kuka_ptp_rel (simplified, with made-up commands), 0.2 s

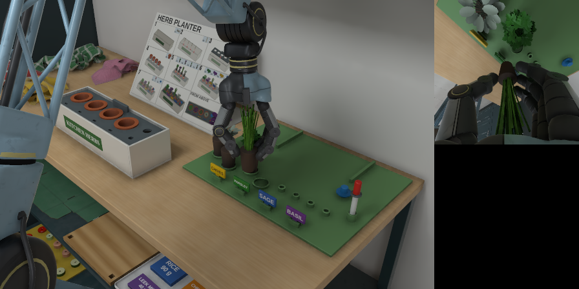R joints 1 29 -15 103 -2 55 59, 652 -173 135, -15 -12 -98, 32 -95 7, 36, tips 0 -29 175, 30 26 177, 0 31 178, -30 25 177. Torso joints 504. Base. Camera -190 -374 662, 81 27 -51, 31 -95 0

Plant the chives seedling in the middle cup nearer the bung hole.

PTP_REL {A1 -3.71, A2 -1.34, A3 -1.21, A4 0.01, A5 1.71, A6 3.03, A7 9.37}
GRIP(20.8)
